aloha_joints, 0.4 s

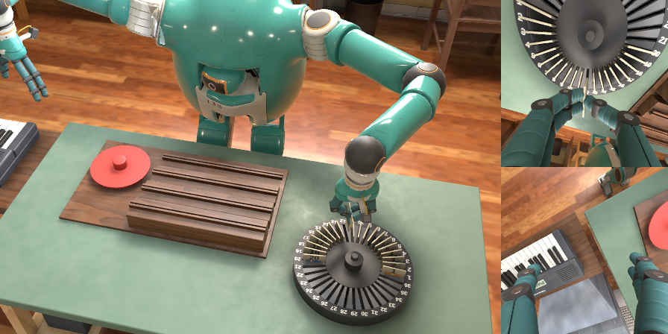R joints -48 83 90 114 -74 105 131, 272 -522 192, 0 0 -100, 48 88 0, 126, tips 0 -75 146, 12 74 147, -12 74 147. L joints 104 74 -68 82 -78 106 -45, 524 335 117, -23 2 -97, 20 -98 -7, 0, tips 0 7 144, 12 -7 146, -12 -7 146. Torso joints 389. Base. Camera 1322 217 1039, -70 -9 -71, -14 99 0
[1.807, 1.299, -1.180, 1.438, -1.365, 1.845, -0.778, 0.00, 0.000, 0.007, 0.144, 0.012, -0.007, 0.146, -0.012, -0.007, 0.146, -0.833, 1.454, 1.573, 1.994, -1.291, 1.832, 2.285, 1.00, 0.000, -0.075, 0.146, 0.012, 0.074, 0.147, -0.012, 0.074, 0.147, 0.389, 0.000, 0.000, 0.000]

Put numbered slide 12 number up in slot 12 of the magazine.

[1.759, 1.284, -1.191, 1.438, -1.393, 1.793, -0.802, 0.00, 0.000, -0.022, 0.124, 0.012, 0.017, 0.132, -0.012, 0.019, 0.131, -0.833, 1.454, 1.574, 1.994, -1.291, 1.832, 2.285, 1.00, 0.000, -0.075, 0.146, 0.012, 0.074, 0.147, -0.012, 0.074, 0.147, 0.389, 0.000, 0.000, 0.000]
